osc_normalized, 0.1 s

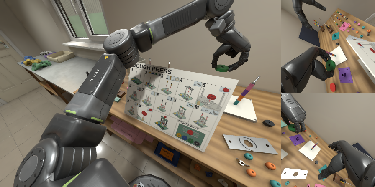R 586 -178 333, 0 0 -100, 96 26 0, 96, tips 15 -12 123, 21 106 124, 4 106 125, -13 107 122, -28 104 102. L 611 39 256, 17 4 -98, -24 97 0, 37, tips 15 -19 124, 24 -70 125, 6 -72 125, -10 -43 56, -22 -42 51. Base. Head 40 36. Camera 134 56 464, 53 52 -67, 64 -77 -10

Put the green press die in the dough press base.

[0.003, -0.008, -0.003, 0.000, 0.000, 0.000, -1.00, 0.000, 0.000, 0.000, 0.000, 0.000, 0.000, 0.000, 0.000, 0.000, 0.000, 0.000, 0.000, 0.000, 0.000, 0.000, 0.003, -0.007, -0.001, 0.000, 0.000, 0.000, 0.53, 0.000, 0.000, 0.000, 0.000, 0.000, 0.000, 0.000, 0.000, 0.000, 0.000, 0.000, 0.000, 0.000, 0.000, 0.000, -0.027, 0.196, -0.019, 0.000, 0.000]
